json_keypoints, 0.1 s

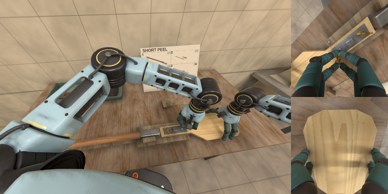R 470 -279 861, 0 0 -100, -91 -43 0, 112, tips 19 -74 125, 19 77 124, -19 77 123, -19 -75 125. L 393 -101 914, 1 0 -100, 25 97 0, 0, tips 18 7 131, 19 -8 131, -19 -8 131, -19 7 131. Base. Head 17 49. Camera 128 22 1356, 63 20 -75, 30 -96 0
{"right": {"points": [469.8, -279.2, 980.9, 529.5, -251.5, 860.9, 410.3, -307.4, 860.9], "thumb": [18.7, -74.3, 124.9], "index": [18.6, 77.4, 123.6], "middle": [-18.6, 77.5, 123.4], "ring": [-18.6, -74.7, 124.5]}, "left": {"points": [391.9, -100.6, 1034.5, 395.1, -90.9, 914.5, 390.2, -110.3, 914.5], "thumb": [18.2, 7.0, 130.7], "index": [18.6, -8.2, 131.1], "middle": [-18.6, -7.9, 130.6], "ring": [-18.6, 7.3, 130.7]}, "base": [0.0, 0.0, 0.000], "head": [0.301, 0.852]}

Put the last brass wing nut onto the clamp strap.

{"right": {"points": [469.4, -279.6, 979.1, 529.4, -251.6, 859.3, 410.2, -307.5, 858.8], "thumb": [18.5, -42.4, 132.9], "index": [19.6, 36.4, 133.6], "middle": [-17.6, 32.5, 133.4], "ring": [-17.6, -47.7, 132.5]}, "left": {"points": [384.7, -97.6, 1027.9, 386.4, -87.9, 907.8, 381.5, -107.5, 907.9], "thumb": [18.2, -0.3, 127.9], "index": [18.6, 4.8, 125.1], "middle": [-18.6, 4.4, 125.1], "ring": [-18.6, -3.8, 125.7]}, "base": [0.1, 0.0, 0.000]}
